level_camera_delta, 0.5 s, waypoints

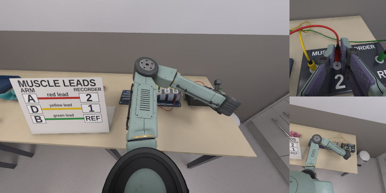R 383 426 460, 19 45 87, 98 0 -21, 11. Base. Camera 531, 0 73 68, 100 0 0

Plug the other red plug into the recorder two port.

R500503501500500500489 B500500500
